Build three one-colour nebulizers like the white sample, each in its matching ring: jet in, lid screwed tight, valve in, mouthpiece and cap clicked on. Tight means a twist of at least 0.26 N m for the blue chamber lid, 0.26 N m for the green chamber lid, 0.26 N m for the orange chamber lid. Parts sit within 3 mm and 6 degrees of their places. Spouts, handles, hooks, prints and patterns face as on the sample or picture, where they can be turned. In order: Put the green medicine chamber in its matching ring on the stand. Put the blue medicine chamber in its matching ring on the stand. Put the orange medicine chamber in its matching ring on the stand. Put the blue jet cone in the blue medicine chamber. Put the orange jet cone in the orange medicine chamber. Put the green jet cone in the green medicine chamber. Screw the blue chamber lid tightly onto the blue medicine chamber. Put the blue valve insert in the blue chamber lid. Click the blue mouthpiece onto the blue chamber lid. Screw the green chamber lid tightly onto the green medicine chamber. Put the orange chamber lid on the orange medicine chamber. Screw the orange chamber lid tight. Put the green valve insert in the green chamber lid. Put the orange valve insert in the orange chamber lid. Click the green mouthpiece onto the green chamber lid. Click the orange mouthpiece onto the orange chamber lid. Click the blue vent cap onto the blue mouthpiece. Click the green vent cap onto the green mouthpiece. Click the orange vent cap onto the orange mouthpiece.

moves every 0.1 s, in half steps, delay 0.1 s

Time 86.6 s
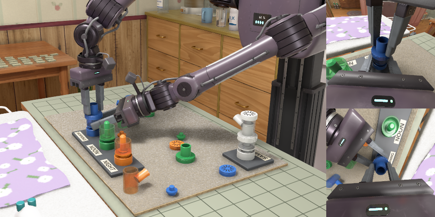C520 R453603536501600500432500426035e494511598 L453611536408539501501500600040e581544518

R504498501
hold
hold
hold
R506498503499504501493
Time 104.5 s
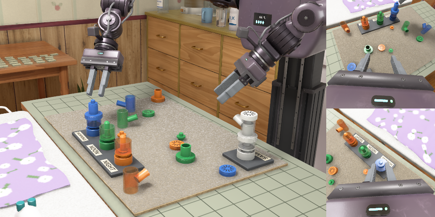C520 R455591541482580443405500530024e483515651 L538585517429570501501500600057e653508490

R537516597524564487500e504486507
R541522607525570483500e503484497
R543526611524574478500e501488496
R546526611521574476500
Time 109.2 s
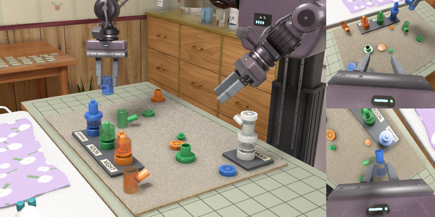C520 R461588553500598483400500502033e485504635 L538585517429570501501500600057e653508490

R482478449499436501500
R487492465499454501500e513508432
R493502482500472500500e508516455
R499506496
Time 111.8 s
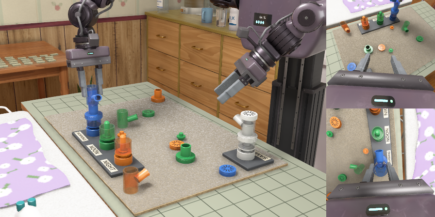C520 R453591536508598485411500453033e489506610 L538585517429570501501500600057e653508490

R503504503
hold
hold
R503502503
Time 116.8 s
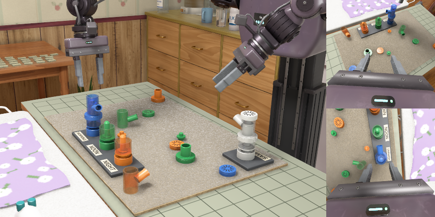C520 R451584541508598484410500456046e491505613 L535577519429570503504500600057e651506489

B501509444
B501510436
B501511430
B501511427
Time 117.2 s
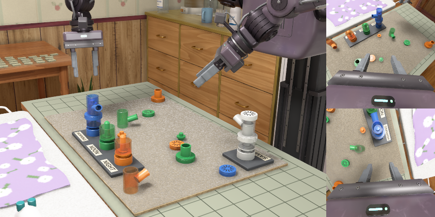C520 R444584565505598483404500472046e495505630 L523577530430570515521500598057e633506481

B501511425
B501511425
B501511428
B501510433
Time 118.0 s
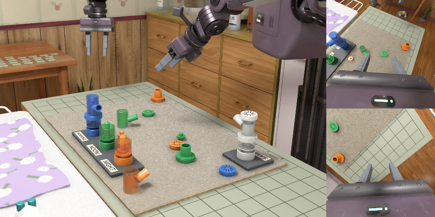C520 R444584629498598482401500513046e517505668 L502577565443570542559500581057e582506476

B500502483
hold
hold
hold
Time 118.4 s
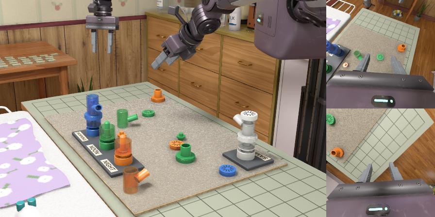C520 R447584638497598483402500519046e522505673 L501577570445570545564500577057e575506477

hold
hold
L503502488498490498485
L506508474495478493500
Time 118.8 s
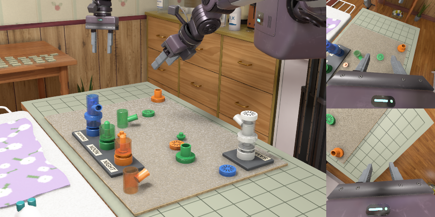C520 R447584638497598483402500519046e521505672 L501577570445570545564500577057e575506477

L508516455493462489500
L512524435491444483500
L515530419492432477500e469468531
L518532413492426473500e460466539
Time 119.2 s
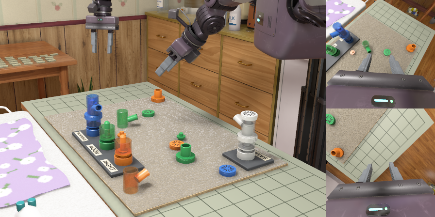C520 R447584638497598483402500519046e521505672 L502581560441577526539499592043e574503478

L520534409497422472500e463476537
L522534410501420472500
L524532412503422472500
L526532414506422472500
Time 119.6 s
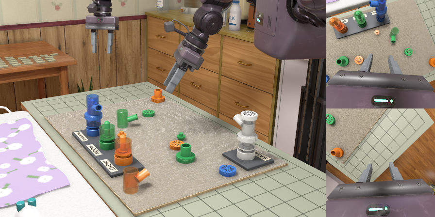C520 R447584638497598483402500519046e521505672 L506588541454588493483499599042e567498485

L528532416512422475500
L527532420516422477500e510522483
L527532422520422482500e518524478
L525532424522424484500
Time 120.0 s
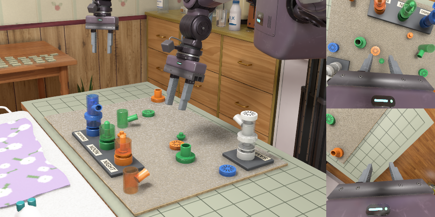C520 R447584638497598483402500519046e521505672 L511596523480596482430500572042e568502482

L523530428523426488500
L520530434523430490500
L515528447519442494500
L511524463512458497500
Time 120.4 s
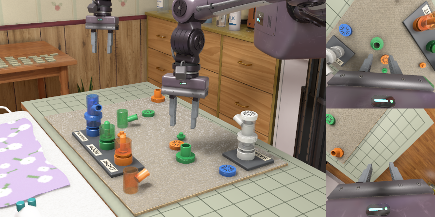C520 R447584638497598483402500519046e521505673 L516603507498600493403500523042e576510475

L506518480506476501500
L503510494502492500500
L502504500502498500500
hold
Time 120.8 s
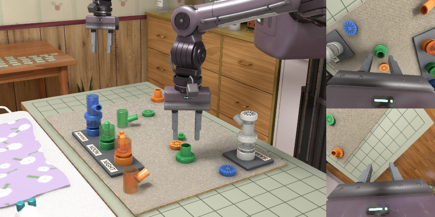C520 R447584638497598483402500519046e521505673 L517607501500600500400500502042e580514472

hold
hold
hold
hold
L502496504
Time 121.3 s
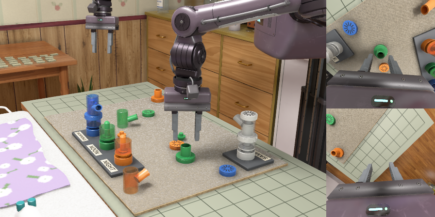C520 R447584638497598483402500519046e521505672 L517608501500600500400500501042e580514472

hold
hold
hold
L502506500
L502514500
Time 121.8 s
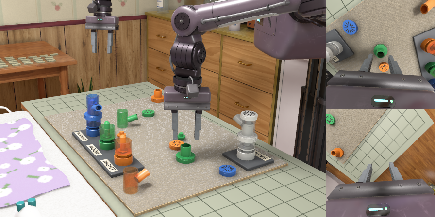C520 R447584638497598483402500519046e521505672 L517607502500600500400500502042e580514472

L504522502
L504530502e485500507
L502534500e483504507
L502530500
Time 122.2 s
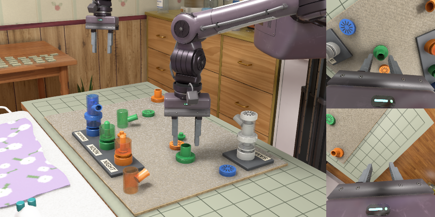C520 R447584638497598483402500519046e521505672 L517612502500600500400500502042e579515473

L502522502
L502512502
L504504500
hold
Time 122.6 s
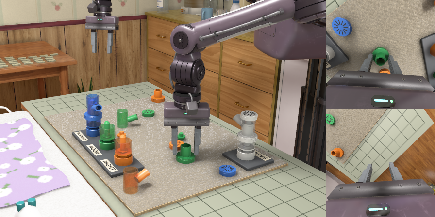C520 R447584638497598483402500519046e521505672 L517618502500600500400500502042e577516473

hold
L502498502498500502478
hold
L502498500500500500500
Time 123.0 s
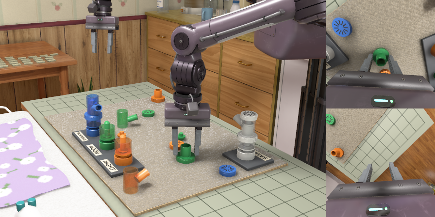C520 R447584638497598483402500519046e521505672 L517618502500600500400500502042e578516473

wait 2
L502498502
hold
L502498502500500500494
hold
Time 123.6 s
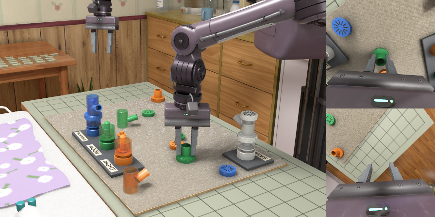C520 R447584638497598483402500519046e521505672 L517618502500600500400500502025e578516473

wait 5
R507500485496502502512 L502492500
R511504465490504503500 L502486500
R518512437484508505500 L500476502500498500500
R524516414477512506500 L496466504500492500500
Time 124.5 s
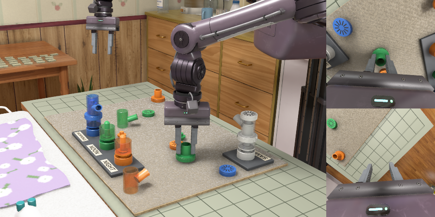C520 R447584634495598479402500521046e522505675 L517617502500600500400500501025e578516473

R525516398473514508500 L481460506500476500500
R526516392471514507500 L469458511500460500500
R526516390471514509500 L455462514500444500500
R526516390471514509500 L442468515500430500500e447486531
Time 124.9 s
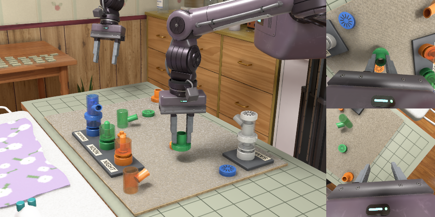C520 R452588612488592463405500530058e523513681 L513609503500600500401500484025e576514474

R526516390471514511500 L436470516500422500500
R526516392471514511500 L434468518500420500500
R526516390471514513500 L436468520500418500500e442486547
R526514390473514514500 L436468520500418500500e443478553
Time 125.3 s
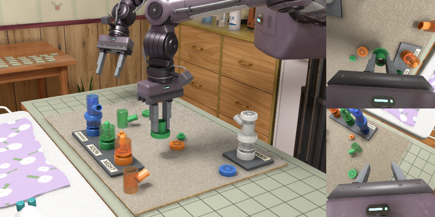C520 R457592588476581446409500540058e522522683 L499602506500600500426500433025e565512481

R526514392473514514500 L434468518498418502500e442480559
R526514392472514516500 L434470518498418502500e442492561
R526516394472514516500 L434472518500418500500e446492567
R524514394474514518500 L436476518500418500500e445498573
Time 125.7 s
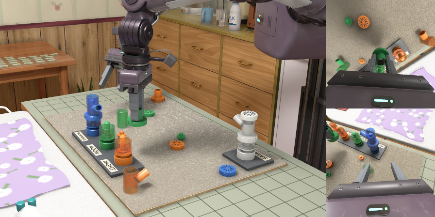C520 R463595564462565434414500550058e519533677 L484595510500600499479500402025e554508492

R526516394476514518500 L440484517500424502500e447510572
R525516396476514518500 L448494515500430502500e451518572
R525522398476512518500 L459502512500444502500e458524566
R525528404478512518500 L471506509500462500500e467528557
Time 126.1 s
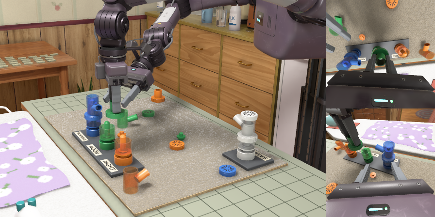C520 R467599540448547429420501559058e518544663 L470592513501600500537500407025e543508507

R521536426482510516500 L488508505500480500500
R515538447489508513500 L498506504500492502500
R508530473495504508500
R505518488498500504500 L506500503500498500500
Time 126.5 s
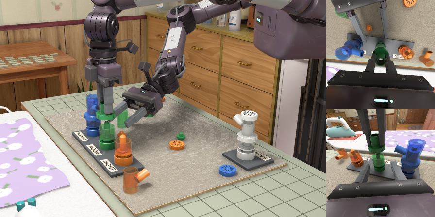C520 R471606523438531428424501565058e521556646 L465594515500600500554500416025e540512513

hold
hold
hold
hold
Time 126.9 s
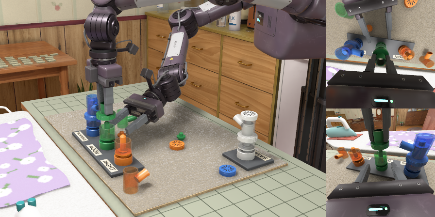C520 R472609521437529428424500566058e522558643 L465594515500600500554500416025e539512513

hold
hold
R502498504 L506498503
L508498503
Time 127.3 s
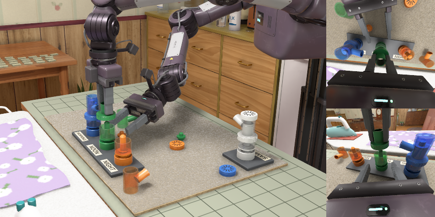C520 R472609521437530428424500565058e522558643 L465594515500600500554500416025e539512513

hold
hold
hold
L504506502500500496500
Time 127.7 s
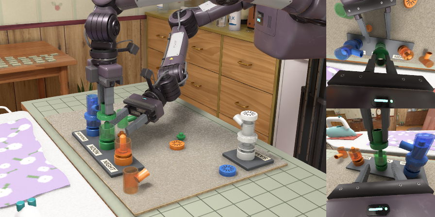C520 R472609521437530428424500565058e522558643 L465594514500600500554500416025e540512513

L504514502501500492500
L506520503501500490500
L504520502501500490500e474542570
L504516504e485532551
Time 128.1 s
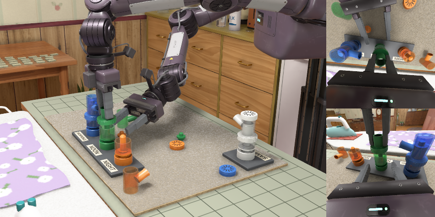C520 R471609522437530428424500565058e522558643 L465598514506600502554498416025e536516520

L506510505e496518522
L512510503e502504500
L514508501e501496484
L512508499497500508500
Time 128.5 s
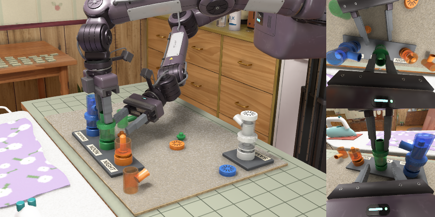C520 R472609522437530428424500565058e522557643 L465600515508600501554497416025e535519525

L510508503497500514500
L506510505501500512500
L504512502
L502514502
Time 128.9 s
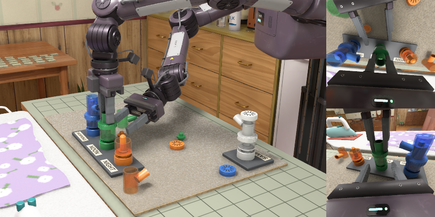C520 R472608522437529428424500565058e522558643 L466601514500600500555500416025e539515513

L502514504
hold
hold
L506508501
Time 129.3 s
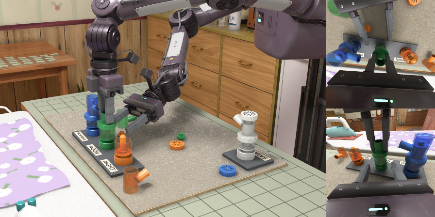C520 R472609522437529428424500565058e522558643 L465601515500600500555500416025e539515513

L504502502
L504496502
L504490502
hold
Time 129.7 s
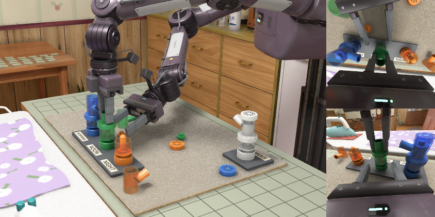C520 R471609521437530428424500565058e522558643 L465600515500600500554500416025e539514513

hold
hold
L506498503
hold
hold
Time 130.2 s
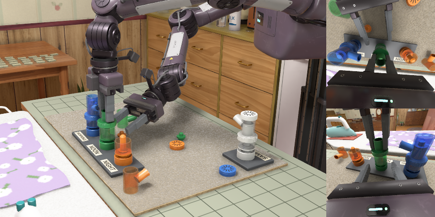C520 R471609522437530428424500566058e522558643 L466599515500600500554500416025e540514512

L504498500500500496500
L504500500501500492500
L506504503501500488500
L504500504501500490500
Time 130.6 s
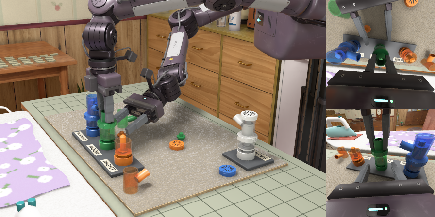C520 R472609521437530428424500565058e522558643 L465600514504600501554498416025e538515516

L501498508e486522545
L508500505500500498500e496504518
L512504501
L514506501500500502500
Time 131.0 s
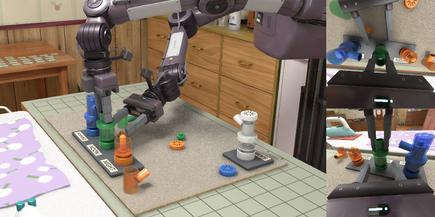C520 R472609522437530428424500565058e522558643 L465600515509600502554497416025e535519525

L512508501499500510500
L508506501497500516500
L506502501497500512500
L506504503
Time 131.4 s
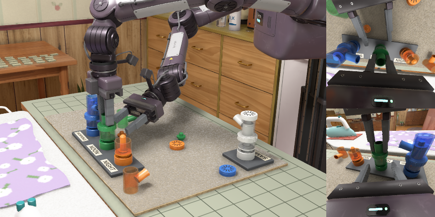C520 R472609521437530428424500565058e522558643 L466602514501600500554500416025e539515514

hold
hold
hold
hold
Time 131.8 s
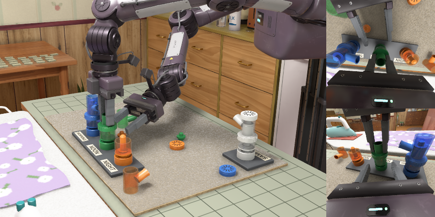C520 R471609522437530428424500566058e522558643 L466602515500600500554499416025e539515512

R498500498
R493504491
R487508485
R482510480
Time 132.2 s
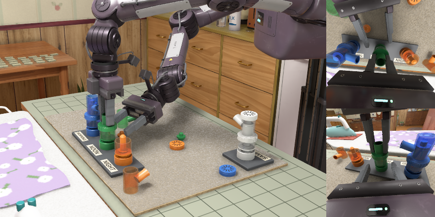C520 R470610520437530428424500565058e522558642 L466602514500600500554500416025e539515512

R480506476
R480502478
R485500485
R493498491
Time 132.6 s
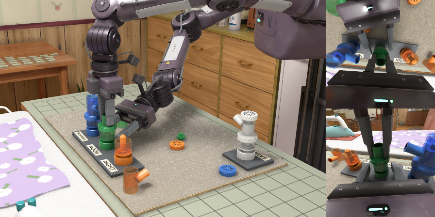C520 R466611515437530428424500565058e524559635 L466602514500600500554500416025e539515512

hold
R500498502
R500498502500502502479
hold
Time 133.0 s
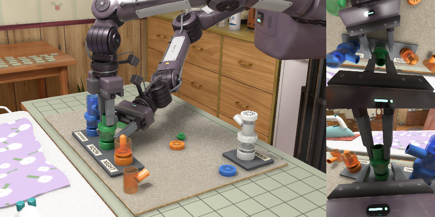C520 R465611514437529428425500566058e525559633 L466602514500600500554500416025e539515512

R502498502500500500500
hold
hold
hold
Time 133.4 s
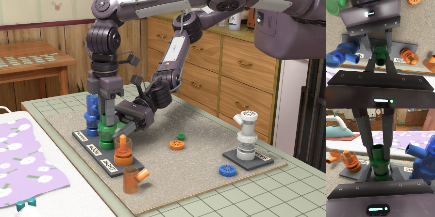C520 R465611514437529428425500566043e525559632 L466602514500600500554500416025e539515512

R502498502500500500494
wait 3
L504504504500516500500
L504504504500536500500
L504504504500566500500
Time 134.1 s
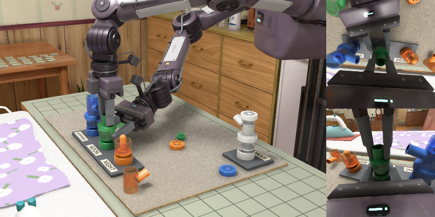C520 R465611514437529428425500566041e525559632 L466602514500600500550500414025e539515512

L504504502500590500500
L504504502500602500500
L504504502500604500500e495504510
L504504504500604500500
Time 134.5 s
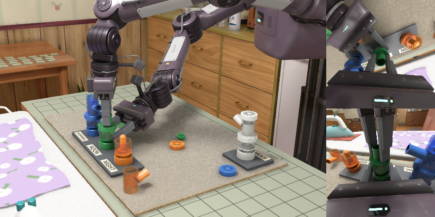C520 R465611514437530428425499566041e525559632 L466602514500600500492500400025e540512513

L504504502500606500500e493510511
L504504502500606500500e493514509
L504504502500604500500e496514504
L504504502500604500500
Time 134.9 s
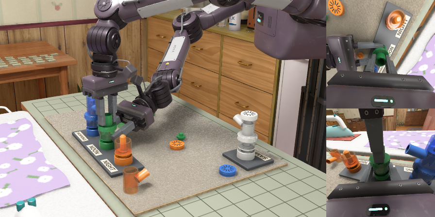C520 R465611514437530428425500566041e525559632 L466602515500600500424500435025e540512513

L504504502500604500500e495508508
L504504502500606500500e495512506
L504502502500606500500e493512509
L504502502500604500500e493512509
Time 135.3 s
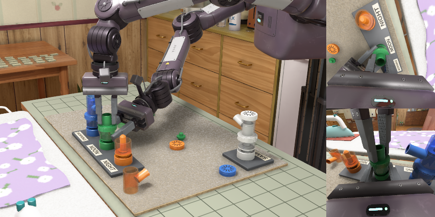C520 R465611514437530428425500566041e525559632 L466602515500600500400500508025e540512512

L504502502500604500500e493512509
L504502502500604500500
L504502502500604500500e495508508
L504502504500606500500e493514509
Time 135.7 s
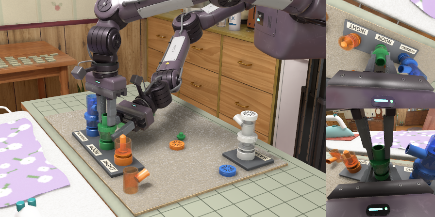C520 R465611514437530428425500566041e525559632 L466602514500600500435500576025e540512512

L504502502500604500500
L504502502500604500500e493510511
L504502502500604500500e493514509
L504502502500604500500e493510511
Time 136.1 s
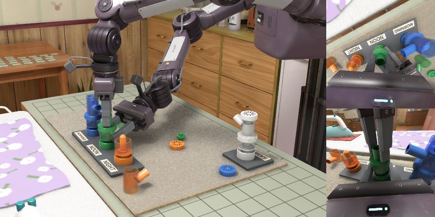C520 R465611514437530428425500566041e525559632 L466602515500600500508500600025e540512512

L504502502500604500500e493508513
L504500504500604500500e493512511
L504500504500604500500e493512511
L504500504500604500500
